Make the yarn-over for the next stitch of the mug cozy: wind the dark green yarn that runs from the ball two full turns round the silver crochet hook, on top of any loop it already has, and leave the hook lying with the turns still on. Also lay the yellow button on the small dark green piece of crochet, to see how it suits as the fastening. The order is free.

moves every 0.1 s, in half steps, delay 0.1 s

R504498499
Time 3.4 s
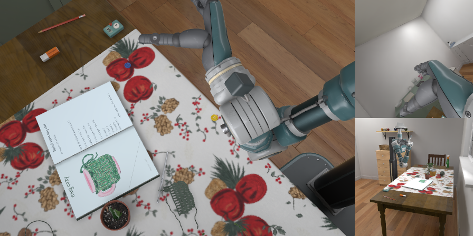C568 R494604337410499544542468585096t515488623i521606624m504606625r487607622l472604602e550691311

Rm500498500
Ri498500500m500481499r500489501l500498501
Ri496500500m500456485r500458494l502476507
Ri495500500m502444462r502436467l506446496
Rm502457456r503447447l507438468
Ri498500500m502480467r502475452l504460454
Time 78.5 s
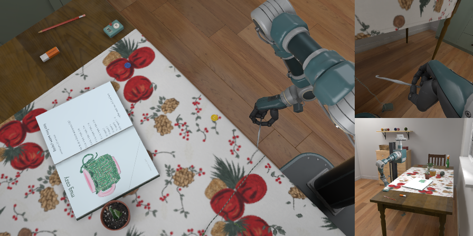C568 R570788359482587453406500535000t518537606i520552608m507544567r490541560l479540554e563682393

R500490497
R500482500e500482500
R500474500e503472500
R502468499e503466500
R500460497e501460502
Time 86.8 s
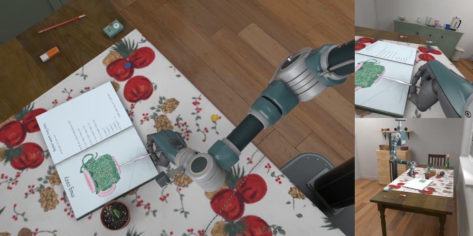C568 R479724314450587502468479592000t518536606i520552608m507544567r490542559l479540554e572669341

R504504502497498500500
R504508502494496499500
R504508502492496499500e511500505
R503506500492496499500e516504498
R504506499494496499500
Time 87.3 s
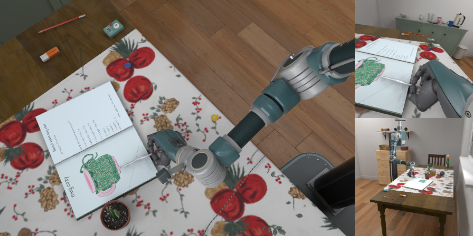C568 R479726314451587497465484592000t518536606i520552608m507544567r490542559l479540554e574669342

R504508499497498500500e511504495
R501508502
R503508500
R502508499
R502506499
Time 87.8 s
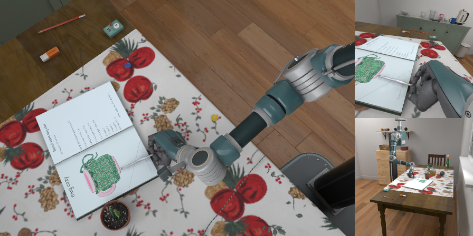C568 R479728314451587494464486592000t518536606i520552608m507544567r490542559l479540554e576670341

hold
hold
Rt500502499i500498498
Rt500501500i500499500
Rt500499500i500501500
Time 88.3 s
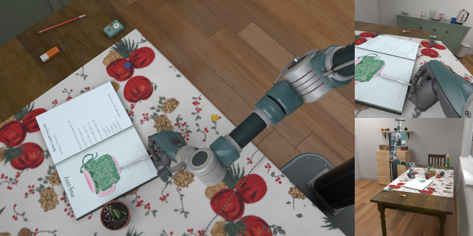C568 R479729314451587494464486592000t518536606i519552608m507544567r490542559l479540554e576670341

Rt500498500
Rt500497500i500502500
Rt500496500i500505500m500500501r500500501l500500501
Rt500494500i499510500m500500504r500499503l500499502
Rt500497500m500500505r500499505l500499504
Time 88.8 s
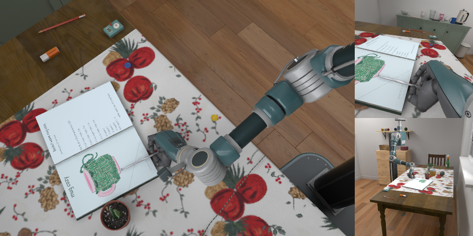C568 R479729314451587494464486592001t518533606i520555608m507544567r490542560l479540554e576670341

Rt500499500i499505500m500500505l500499504
Rt500501500r500499503
Ri499500500m499500502r500500502
Rl501500501
Rr500500501
Rm500500501
hold
R504496499
R504486499501500502500
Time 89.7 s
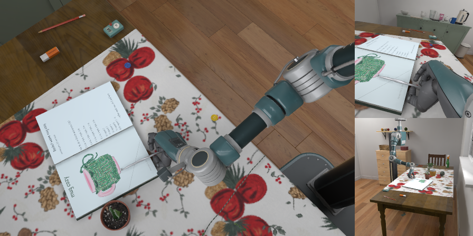C568 R479729314451587494464486592006t518532606i518562608m506544574r490540566l479539559e576670341

R506472501504500502500
R511464505508500504500
R516462508511502505500
R524460510517502507500
R529460509523502511500
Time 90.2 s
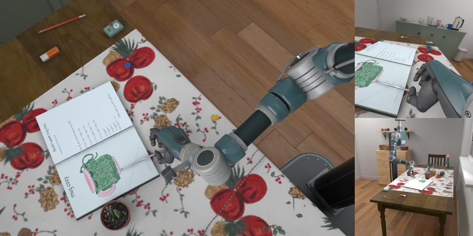C568 R482721316449586500465479591006t518532606i518562608m506544574r490540566l479539559e578670343

R519474506516502508500
hold
R502498499
hold
hold
Rt500497504i499504506m500500504
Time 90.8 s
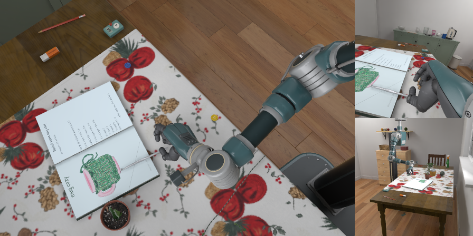C568 R484717317445583508467469589006t518532606i518562608m506544574r490540566l479539559e580670344

Rt500486514i500517515m499504521
Rt501470518i502532517m498525542
Rt498462512i506537509m499549546
Rt499471504m501557529
Rt497484499i505511499m502535510
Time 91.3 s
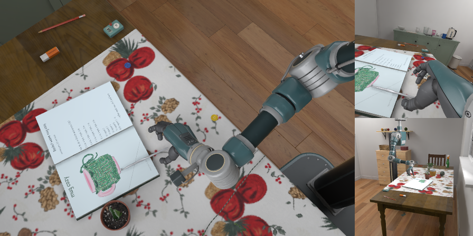C568 R484717317445583508467469589073t517499625i521599626m504575622r490540566l479539559e580670344

Rt498493499i502504499m502520500
hold
Rt499504501i500499500m500499500
R525494511500494503500t500511501i500496500m500490500
R557490528498486504500t500516501i500492500m500488500e547480568
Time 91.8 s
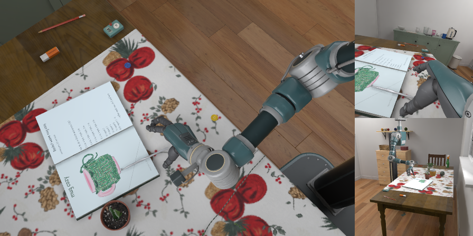C568 R485717317445583508466469589096t515490624i523601626m506602625r490540566l479539559e580670344

R579486541498482504500t500513500i500492499m500488500e561468591
R582484542497480507500t500511500m500488500e566460591
R580484538497480507500t500512500i501494499m500488500e564452585
R580484538497482507500t500515500i501489500m500488500e559442581
R580484538497482507500t500513500i500488500m500488500
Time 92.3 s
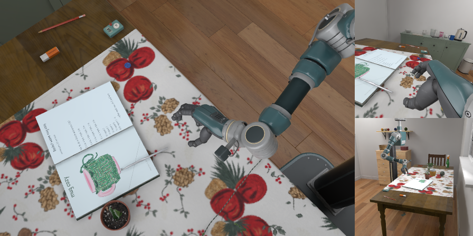C568 R505713327441581496453470583060t515511624i524590625m506583625r490540566l479539559e595661365

R580486538498480504500t500510500i500488500m500489500
R579488537498480504500t500502500i500488500m500495500
R575490535497480507500t500502500i500495500m500497500
R567492531496478505500t500502500i500495500
R559494526494474502500i500499500m500497500
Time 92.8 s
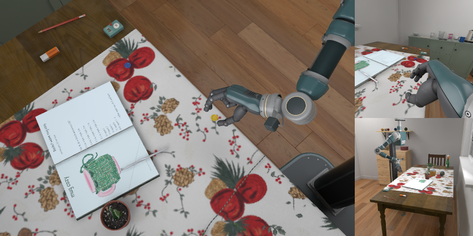C568 R525709336439577482440469574036t515521624i524573625m506572625r490540566l479539559e609642383

R551498522493472500500t500499500m500499500
R544502520492470499500t500501500i500499500e485424543
R539506513490470497500i500498500e424426545
R534506510490472497500t500501500e368430539
R527504510492474499500i500499500e363442523
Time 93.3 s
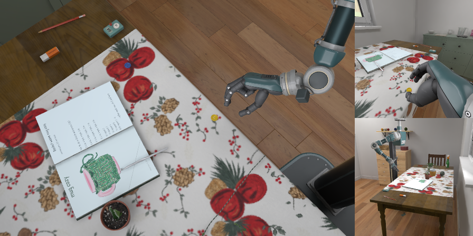C568 R539709341448576461422475557032t515523624i524571625m506570626r490540566l479539559e605622395

R529504513492472499500e389456507
R537504513490470497500e416464500
R541504515490468497500e432472495
R541506515490468497500e444484491
R538506512490468497500e454488491
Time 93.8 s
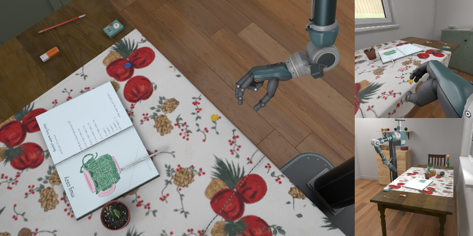C568 R548709345463572442408481535032t515523624i524570625m506570626r490540566l479539559e578610398

R535504511490468497500e464494491
R533506511490468497500e471500491
R530506508490466497500e474500492
R522504504489466495500e470500490
R516504498490468493500e466500487
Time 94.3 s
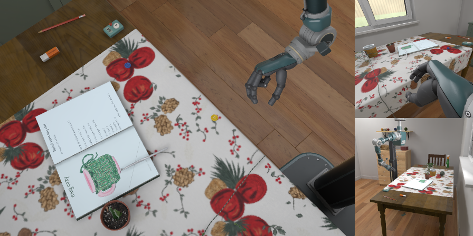C568 R558710348485567427401486508032t515523624i524570625m506570626r490540566l479539559e569609395

R509504496491468491500e469500488
R506502491493468490500
R503502490491468491500
R503504490491468491500
R503504490491468491500
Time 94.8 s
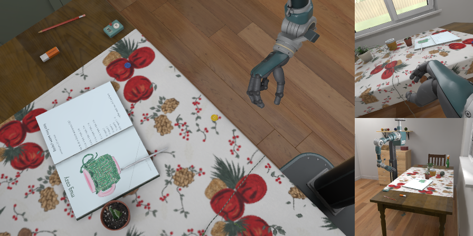C568 R561711346513560421402494479032t515523624i524570625m506570626r490540566l479539559e562609393

R503502490493468490500
R505502489491468491500
R503504488491468491500
R503504488491468491500
R502502489493470493500
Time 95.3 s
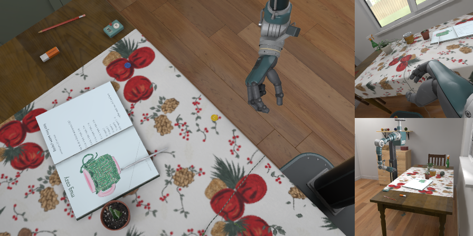C568 R563712344541551424412499452032t515523624i524570625m506570626r490540566l479539559e559611391

R503502493496480495500
hold
hold
hold
hold
hold
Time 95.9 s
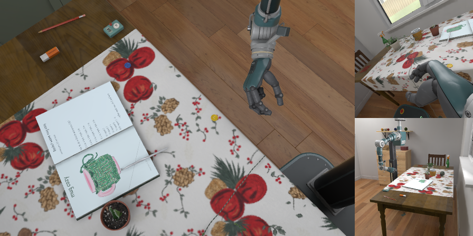C568 R563712343551547428419500442032t515523624i524570625m506570626r490540566l479539559e558613390

R498498497
hold
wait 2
R500502497
R500506497
R502512499e507516503
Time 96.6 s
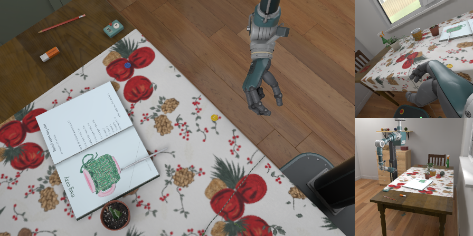C568 R563712343551547428419500442032t515523624i524570625m506570626r490540566l479539559e558613390

R502518499e504522502
R502524499e501528502
R500530497e500534500
R500538497e500542500
R500542497e502548499
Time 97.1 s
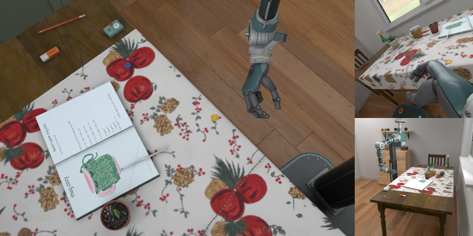C568 R563719343551547428419500442032t515523624i524570625m506570626r490540566l479539559e559619390

R502548499e507552500
R502548499e507552500
R502544499e504550499
R500536497500500500500e500540500
R500538497e500542500
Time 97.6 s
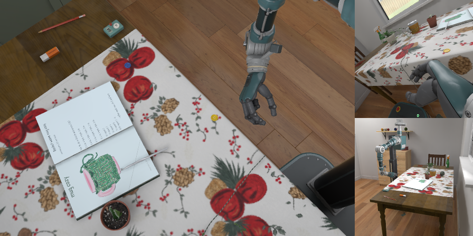C568 R563732343551547428419500442032t515523624i524570625m506570626r490540566l479539559e560631390

R500542500e500544500
R500544500e502548499
R502540499e502544499
R500538497e503542500
R500536497e500540500
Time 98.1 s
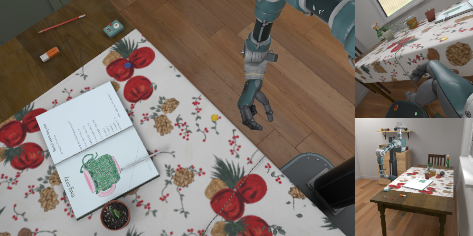C568 R563743343551547428419500442032t515523624i524570625m506570626r490540566l479539559e560642390

R502536499e500540500
R502538499e500540500
R502542499e502546499
R500538497e500542500
R499540498e500544500
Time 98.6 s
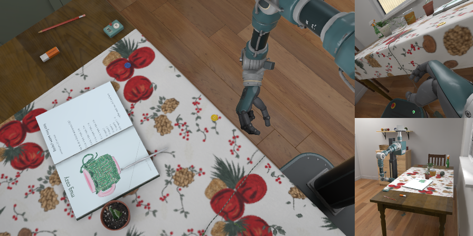C568 R563754343551547428419500442032t515523624i524570625m506570626r490540566l479539559e560653390

R500544500e502548499
R502540499e502542499
R500536497e503540500
R500538497e503542500
R502536499e500540500
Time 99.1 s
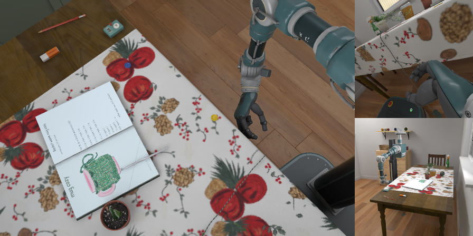C568 R563764343551547428419500442032t515523624i524570625m506570626r490540566l479539559e560664390

R502536499e500538500
R500536500e500540500
R500542500e503546500
R500544500e502548499
R500538497e500542500
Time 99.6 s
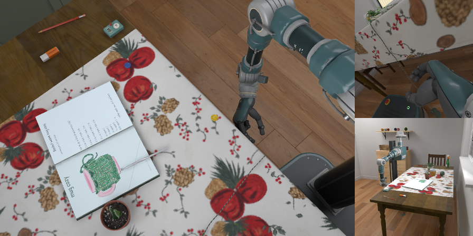C568 R563775343551547428419500442032t515523624i524570625m506570626r490540566l479539559e560674390

R500538497e500542500
R502542499e502544499
R502540499e502544499
R500536500e500540500
R499538498e501542502
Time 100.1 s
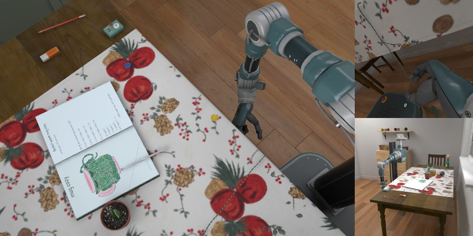C568 R563786343551547428419500442032t515523624i524570625m506570626r490540566l479539559e560686390

R500542497e503546500
R502542499e502546499
R500538500e500542500
R500540500e500542500
R502540499e500544500
